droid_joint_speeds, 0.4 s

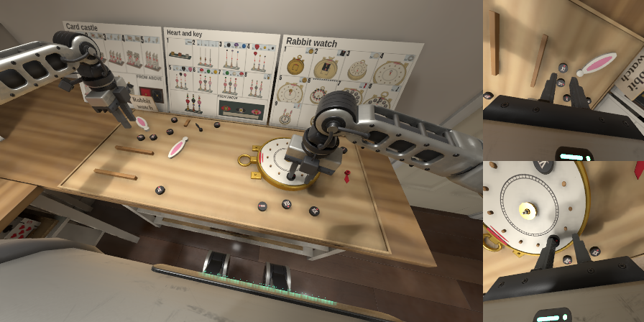R joints 67 36 -77 115 -107 96 91, 373 -106 55, 1 1 -100, -25 -97 -1, 34. L joints 78 67 -79 78 -95 89 108, 468 457 91, 0 0 -100, 99 14 0, 26. Torso joints 355. Base. Head 10 53. Camera 111 13 440, 59 10 -80, 17 -98 0

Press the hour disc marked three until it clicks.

[0.04, 0.01, 0.04, 0.06, 0.06, 0.05, 0.02, 0.69, 0.00, 0.01, 0.00, 0.02, 0.00, 0.00, 0.01, 0.77, -0.001, 0.000, 0.000, 0.000, 0.00, 0.00]
